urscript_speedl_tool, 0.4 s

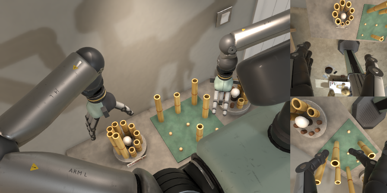R 222 908 672, 0 100 0, -28 0 -96, 48, tips 0 -33 145, 23 103 129, 0 32 146, -23 103 129. L -222 659 423, 0 100 0, 90 0 44, 126, tips 0 76 145, 23 -74 147, 0 -74 147, -23 -74 147. Base. Camera 1953, -12 78 61, 99 15 0

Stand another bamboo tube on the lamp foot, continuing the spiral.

speedl(in_tool([-0.105, 0.190, 0.050, 0.00, 0.00, 0.00]), a=5) # right
rq_move(158) # right
set_thumb([0.000, 0.000, 0.000]) # right
set_index([0.000, 0.000, 0.000]) # right
set_middle([0.000, 0.000, 0.000]) # right
set_ring([0.000, 0.000, 0.000]) # right
speedl(in_tool([0.000, -0.001, 0.000, 0.00, 0.00, 0.00]), a=5) # left
rq_move(0) # left
set_thumb([0.000, 0.000, 0.000]) # left
set_index([0.000, 0.000, 0.000]) # left
set_middle([0.000, 0.000, 0.000]) # left
set_ring([0.000, 0.000, 0.000]) # left
set_base([0.000, 0.000, 0.000])
